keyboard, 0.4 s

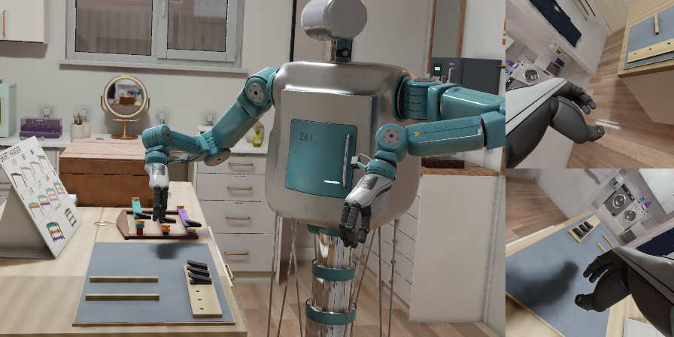R -235 427 1848, -6 100 -1, 18 0 -98, 35, tips 15 22 124, 24 72 125, 6 72 125. L 236 358 1414, 0 100 -1, 59 0 81, 34, tips 15 -22 124, 23 -72 125, 7 -72 125. Base. Camera 530, 1 15 99, 100 -5 0

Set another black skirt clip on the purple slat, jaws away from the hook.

R> d37 s87 j2 x1 L> x1
